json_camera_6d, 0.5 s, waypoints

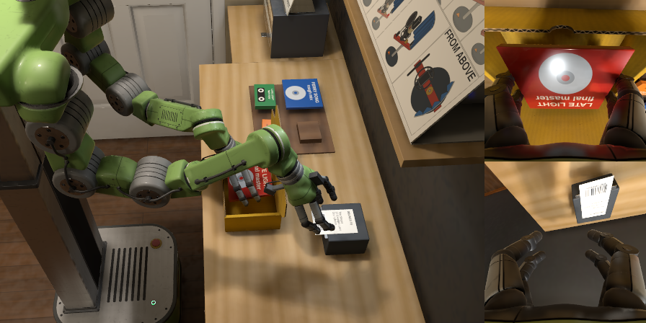R 195 121 1229, 56 61 56, 18 -75 63, 70, tips 18 -43 147, 18 42 147, -18 42 147, -18 -42 147. L 21 48 1483, 43 56 71, -6 -76 64, 126, tips 18 77 144, 18 -79 143, -18 -77 144, -18 77 144. Base. Camera 1249, 1 -64 -77
{"right": {"position": [0.195, 0.121, 1.229], "rotation": [-0.809, 0.254, 0.529, 0.178, -0.753, 0.634], "gripper": 0.070, "thumb": [0.018, -0.043, 0.147], "index": [0.018, 0.042, 0.147], "middle": [-0.018, 0.042, 0.147], "ring": [-0.018, -0.042, 0.147]}, "left": {"position": [0.021, 0.048, 1.483], "rotation": [-0.903, 0.319, 0.289, -0.064, -0.764, 0.642], "gripper": 0.126, "thumb": [0.018, 0.077, 0.144], "index": [0.018, -0.079, 0.143], "middle": [-0.018, -0.077, 0.144], "ring": [-0.018, 0.077, 0.144]}, "base": [0.000, 0.000, 0.000]}

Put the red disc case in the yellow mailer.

{"right": {"position": [0.196, 0.121, 1.230], "rotation": [-0.810, 0.255, 0.529, 0.178, -0.752, 0.635], "gripper": 0.070, "thumb": [0.018, -0.043, 0.147], "index": [0.018, 0.043, 0.147], "middle": [-0.018, 0.043, 0.147], "ring": [-0.018, -0.043, 0.147]}, "left": {"position": [0.026, 0.085, 1.527], "rotation": [-0.982, 0.164, 0.094, -0.067, -0.766, 0.639], "gripper": 0.125, "thumb": [0.018, 0.067, 0.148], "index": [0.018, -0.064, 0.149], "middle": [-0.018, -0.063, 0.149], "ring": [-0.018, 0.061, 0.150]}, "base": [0.000, 0.000, 0.000]}
